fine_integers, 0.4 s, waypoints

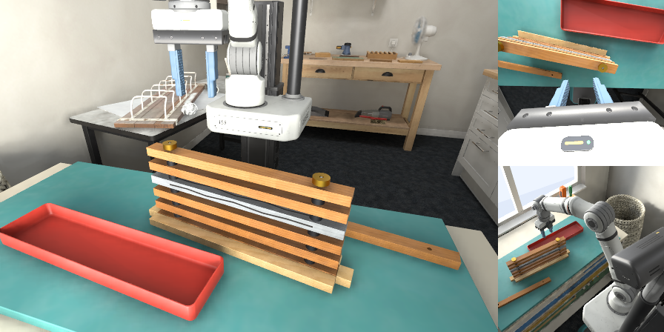R 600 112 322, 0 0 -100, 18 -98 0, 46. Base. Camera 1041 370 429, -84 -30 -45, -34 94 1
59955,11213,32201,-31287,-2766,3,4623,0,0,0

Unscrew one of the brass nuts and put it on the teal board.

60451,5138,25089,-31133,4597,-85,4623,0,0,0
